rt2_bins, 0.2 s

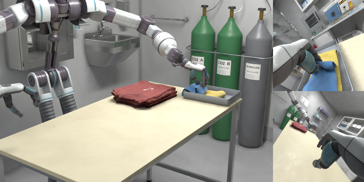R 576 -609 183, 18 46 -87, 30 81 50, 60, tips 21 18 153, 30 98 155, 6 98 155. L 768 537 84, 31 15 -94, -85 -40 -35, 4, tips 15 -39 153, 30 -61 155, 6 -65 156. Base. Camera 2035 -1505 764, -64 71 -29, 74 67 0

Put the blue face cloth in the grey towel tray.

0 128 128 128 128 128 128 126 128 128 128 128 128 128 128 128 128 133 129 128 129 124 126 254 128 128 128 128 128 128 128 128 128 128 128 128
